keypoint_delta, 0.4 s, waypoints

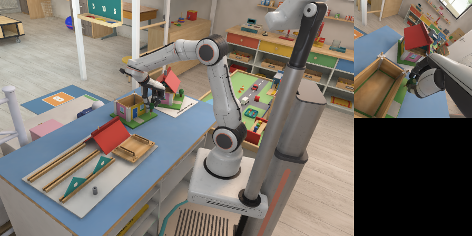R -86 730 1275, 0 100 0, 62 0 79, 22, tips 21 50 177, 31 94 179, 4 94 178, -14 57 94, -31 56 84. Base. Camera 819, 5 53 84, 100 -9 0

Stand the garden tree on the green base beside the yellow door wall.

R499501498509500512492500490t500512497i500496499m501494498r500500500l500500500 B500500500
